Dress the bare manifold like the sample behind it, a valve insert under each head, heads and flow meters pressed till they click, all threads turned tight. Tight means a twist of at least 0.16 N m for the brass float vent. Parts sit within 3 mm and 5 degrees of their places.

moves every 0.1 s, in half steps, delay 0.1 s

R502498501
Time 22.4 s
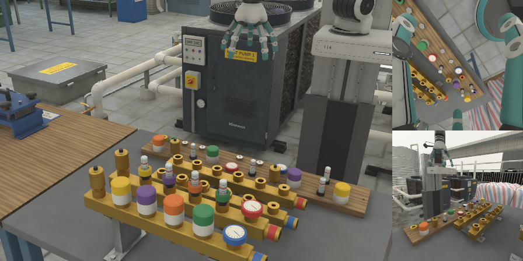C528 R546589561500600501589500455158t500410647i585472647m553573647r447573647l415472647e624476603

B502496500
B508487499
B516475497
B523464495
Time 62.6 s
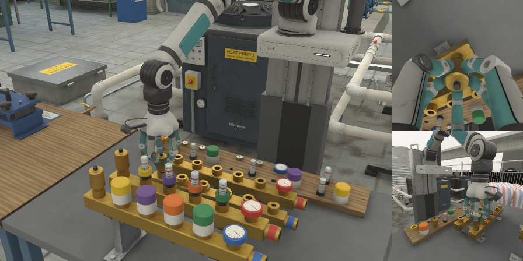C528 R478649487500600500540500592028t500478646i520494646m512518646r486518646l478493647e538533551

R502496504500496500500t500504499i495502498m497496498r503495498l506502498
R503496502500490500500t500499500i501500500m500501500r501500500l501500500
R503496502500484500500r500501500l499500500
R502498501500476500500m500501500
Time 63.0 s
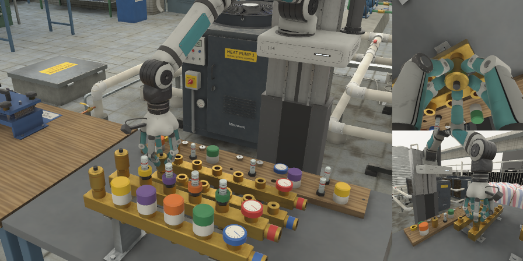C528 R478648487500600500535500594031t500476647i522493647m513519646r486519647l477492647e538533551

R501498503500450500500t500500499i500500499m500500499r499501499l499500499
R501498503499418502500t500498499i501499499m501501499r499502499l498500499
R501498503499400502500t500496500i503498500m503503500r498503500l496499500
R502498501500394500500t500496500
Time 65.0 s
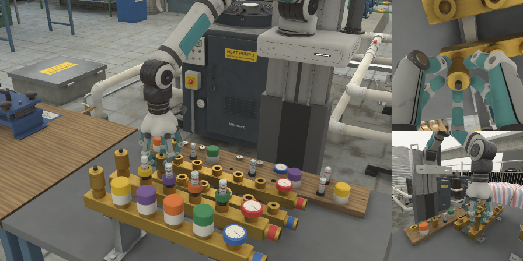C528 R478648487500600500513500401041t500472647i527491647m516523646r484523647l473491647e538533551

R501498503499394502500
R501496503500394500500
R501498503500394500500
R502498501499394502500
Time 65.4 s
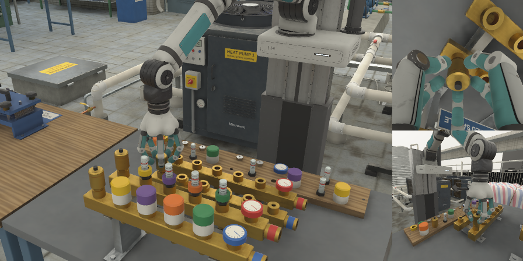C528 R478648487500600500580500440041t500472647i527491647m516523646r484523647l473491647e538533551

R501498503499394502500
R501496503500394500500
R501498503500394500500
R502498501499404502500
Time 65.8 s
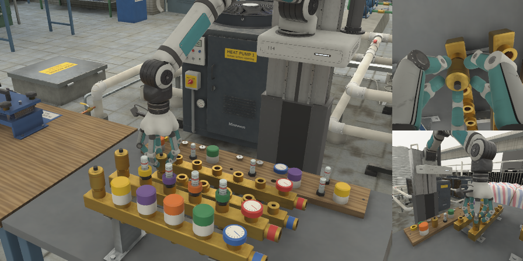C528 R478648487500600500599500514041t500472647i527491647m516523646r484523647l473491647e538533551

R502498501499428502500
R502498501500456500500
R501498503500482500500
hold
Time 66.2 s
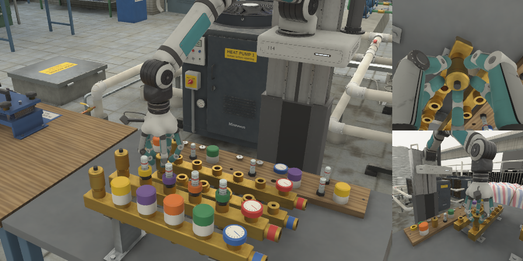C528 R478648487500600500582500557041t500472647i527491647m516523646r484523647l473491647e538533551

hold
hold
R502498501500504500500t500504500i497501500m499498501r502497500l504501500
R502498501500510500500t500506500i495502500m498496500r503496500l506502500
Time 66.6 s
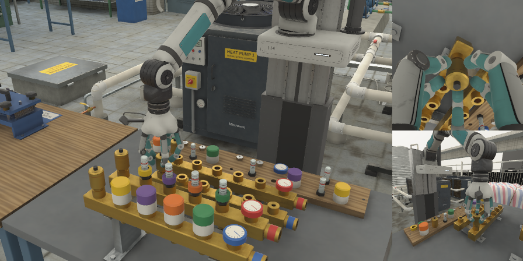C528 R478648487500600500583500557040t500472647i527491647m516523647r484523647l473491647e538533551

R501498503500518500500t500506500r503496500
R501498503500530500500t500506500i495502500m497495500r503496500l506502500
R501498503500560500500t500501500i495502500m497496500r500499500l502500500
R502498504500590500500i497501500m499500500l501500499
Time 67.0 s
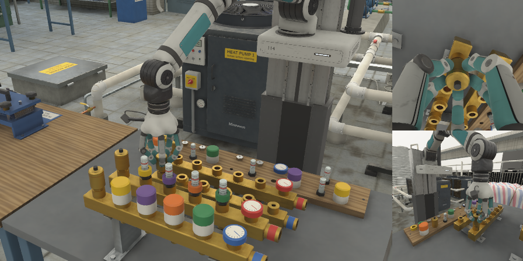C528 R478648486500600500594500533031t500477648i522493647m514519647r486520647l477493648e538533551

R502500504500604500500t500507496i492502496m495494496r505492496l510503495
R501500503500606500500t500514493i485505491m491488491r510485491l518505490
R502498501500606500500t500518491i480507487m487483488r514480487l524507486
R502498501500606500500i481507488l523506487
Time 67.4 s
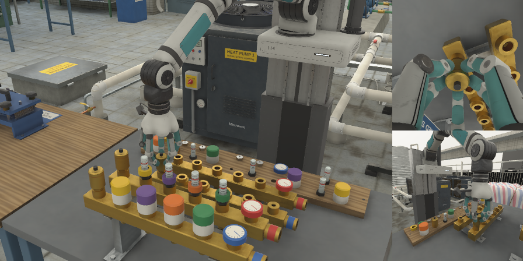C528 R478649487500600500590500457029t500479647i520493646m513518646r487519647l478494647e538533551

R501496503498606499500t500516492
R501496503498606499500
R499496502500606500500t500515492
R500496500501606498500
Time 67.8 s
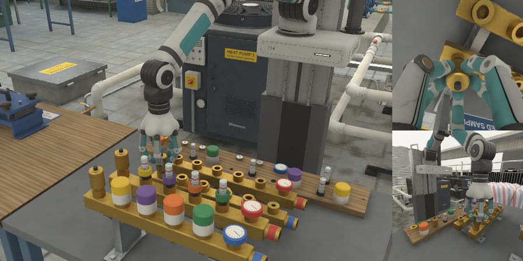C528 R478649487500600500533500406028t500479646i520493646m513518646r487519646l479494646e538532551

R499496502500608500500
R499496502500608500500
R499496502500606500500
R499496502498606499500
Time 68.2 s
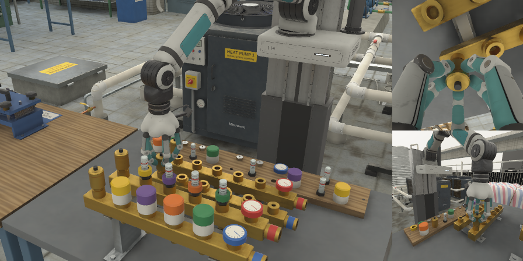C528 R479649487500600500455500411028t500479646i520493646m514518646r488519646l479494646e538533551

R499496502500606500500
R499496502500606500500i481508488r511481488l521505488
R498496503500606500500
R498496503500606500500
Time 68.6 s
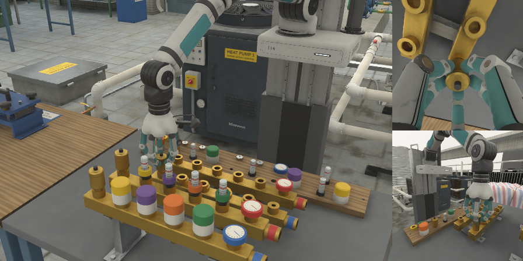C528 R479649486500600500405500469028t500479647i520493646m514518646r487519646l479494646e538533551

R498496503500606500500
R499496504500606500500
R499496504500608500500
R499496504500608500500
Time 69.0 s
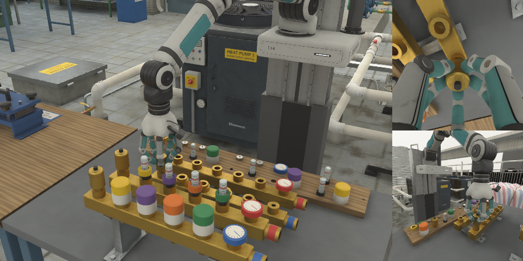C528 R478649486500600500411500546028t500479647i520493646m513518646r487519646l479494646e538533551

R499496504500606500500
R499496504500606500500
R499496504500606500500l522504488
R499496504500606500500
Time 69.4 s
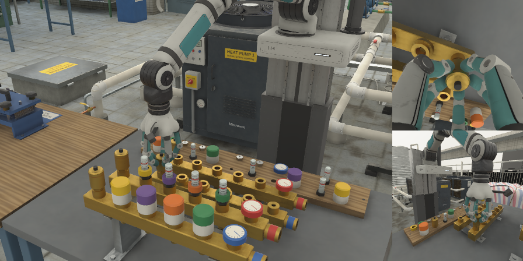C528 R478649486500600500470500595028t500479646i520491646m516516646r490520646l478496646e538533551

R499496504500606500500i482512488m483487489r507479488l523499488
R499496504500582500500i482514488r505478489l523497489
R501498503500478500500i485518489m478492490r500476489l524491489
Ri488520490m477495490r498474489l525489488
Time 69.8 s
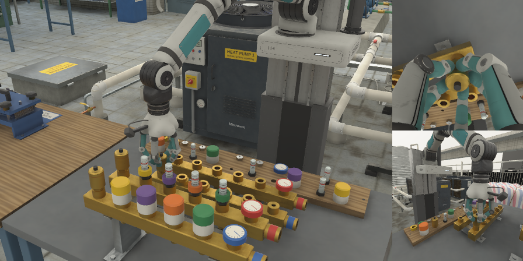C528 R478649486500600500509500600027t500479646i517489645m517512645r493522646l477499647e538533551

hold
hold
Rm482493491r503475488l527498487
R506498502500504500500
R506498502500518500500i487514491r502474488
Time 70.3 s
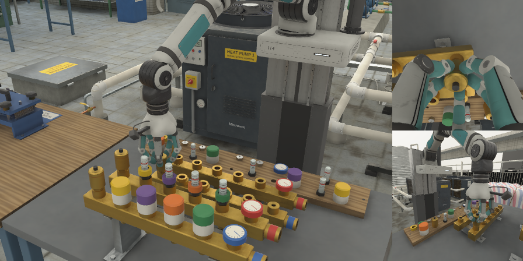C528 R478649486500600500498500600027t500479647i518493645m513515645r489520646l477493647e538533551

R508498503500530500500
R506498502500522500500i487508492m482494491r501474487l527499486
hold
Rt500517491i487505492m482496491
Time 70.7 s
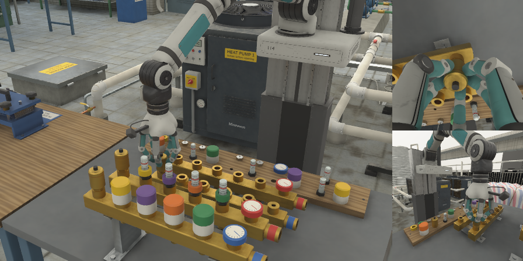C528 R478649487500600500511500599027t500478647i519498645m514514645r491520646l476493648e538533551

hold
R502498501500500500500
Ri486504492m482496492l528498485
Rm489492493
hold
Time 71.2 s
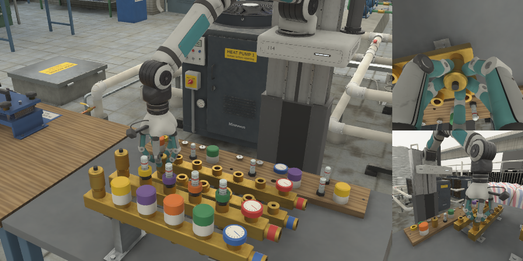C528 R478649487500600500509500600027t500478647i519497645m507519644r491520646l476493648e538533551

R502498501500500500500i486503493m491491494r500475488l528499485
hold
Ri486502493m493490494l528500485
hold
Rt500516492i487502494m494491495r503479490l524504487
R503498499500504500500t500507497i494501497m497496498r500490496l512501495
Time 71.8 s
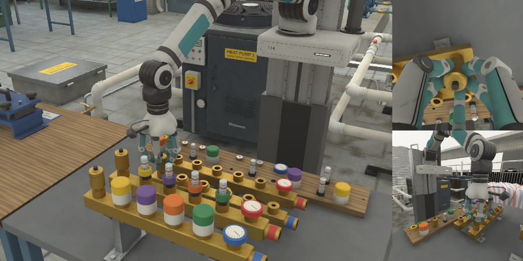C528 R478649487500600500508500600027t500477647i519497645m508518645r491520646l476493648e538533551

R506498499502508501500t500499500i500501500m499500500r499500500l500499500
R506498499502508501500i501500500m500501500r499500500l500499500
Rt500499500r499500500l499499500
Ri500500499m500501499
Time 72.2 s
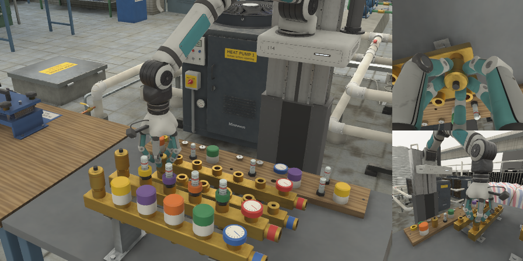C528 R478649487500600500512500599031t500476647i521497646m510520646r490522646l475493648e538533551

Rt500498499i501499499m500501499r498500499l498499499
Rt500495500i505497500m503504500r495503500l495498500
Rt500494500i508495501m507506501r492504500l495498500
R503488502i507494501m509506501r493503500l497498499
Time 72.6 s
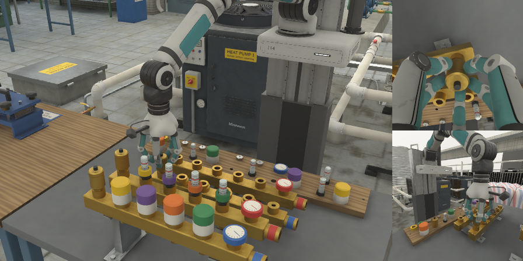C528 R478649486500600500512500599039t500471647i525494646m513523645r486524646l471491648e538533551

R501472503i504496501m505502501r496501500
R500460503l500500499
R501460503m500498500
R501472503500470500500
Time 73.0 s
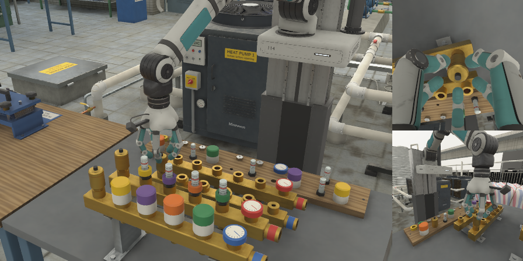C528 R478642486500600500512500599046t500469647i529490646m518526646r482525646l471491646e539529552

R501486503500426500500m500499500
R501496503500400500500
R501498503500394500500
R501498503500394500500
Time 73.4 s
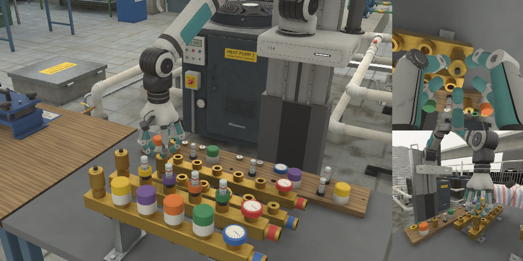C528 R478641486500600500449499586045t500469647i529490646m518525646r482525646l471491646e539528552

R502498501500394500500
R502498501500394500500
R501498503500394500500
R501498503498394499500
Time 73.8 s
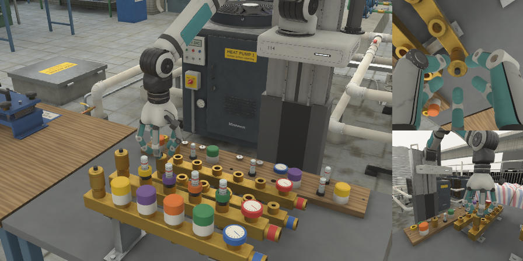C528 R478641486500600501403500524045t500469647i529490646m518525646r482525646l471491646e539528552

R501498503498394499500
R501498503500394500500
R502498501499394502500
R502498501499394502500
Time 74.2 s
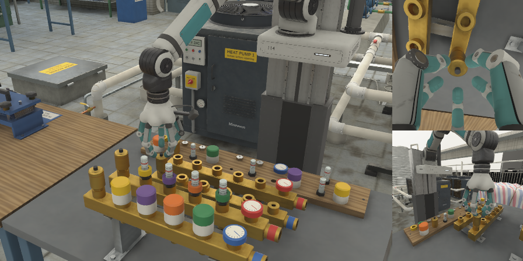C528 R478641486500600500415500448045t500469647i529490646m518525646r482525646l471491646e539528552

R501498503500394500500
R501496506502400501500
R503488514500430500500
R505480528500460500500
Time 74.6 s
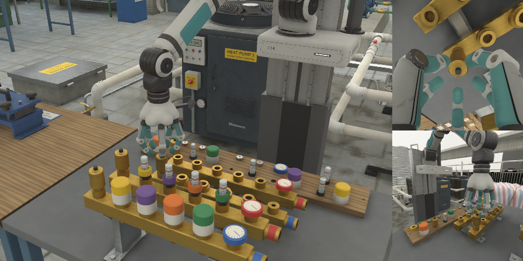C528 R478640487500600500467500406045t500469647i529490646m518525646r482525646l471491646e539527553

R508484552500470500500
R511492568500466500500
R512498581500464500500
R513502587500464500500
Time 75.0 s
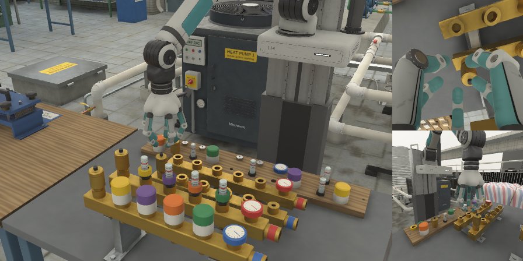C528 R480638501500600500491500400045t500469647i529490646m518525646r482525646l471491646e540516559

R513506587500464500500
R513508587500462500500
R513510587502462501500
R513514587502462501500
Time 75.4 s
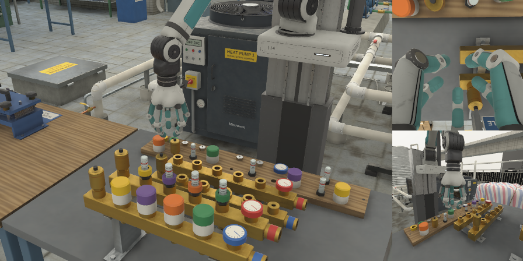C528 R483640519500600500519500402045t500469647i529490646m518525646r482525646l471491646e541507567

R512520584500462500500
R512522581500462500500
R510526573502462501500
R509530560503464499500
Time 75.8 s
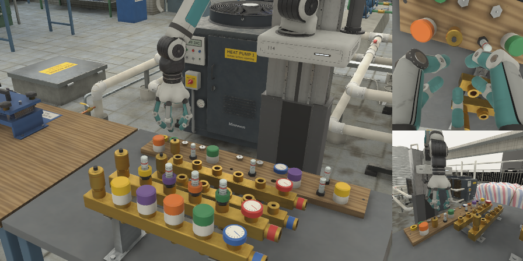C528 R485645536499600500546500411045t500469647i529490646m518525646r482525646l471491646e539504574

R507530539501472498500
R504526522500480500500
R502516511500488500500
hold
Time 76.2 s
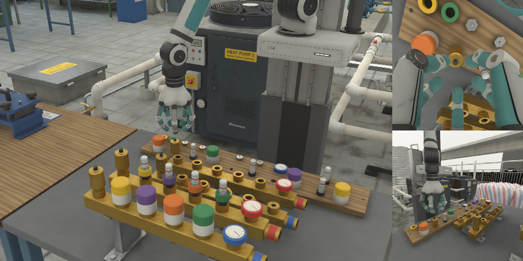C528 R486651542500600500560500420045t500469647i529490646m518525646r482525646l471491646e537506575

R502498501
hold
R502502501
R498518499
R495538497
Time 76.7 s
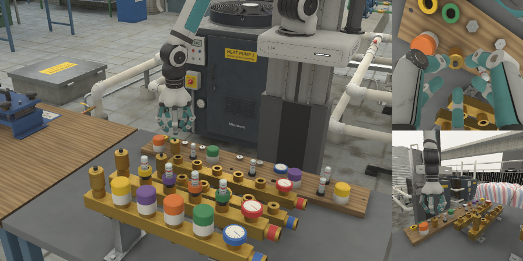C528 R486653542500600500560500420045t500469647i529490646m518525646r482525646l471491646e536507574

R494556498
R497562501
R501546503
R502524501
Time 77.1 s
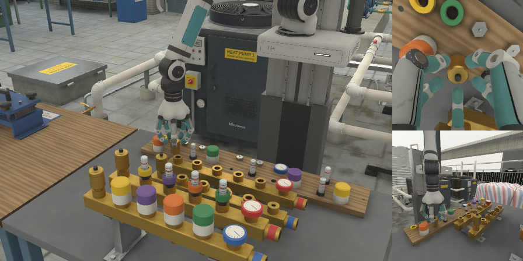C528 R485665541501600500561500420045t500469647i529490646m518525646r482525646l471491646e531516571

R503508502
hold
hold
hold
Rt500503499i499500500m499499500r500499500l501500500
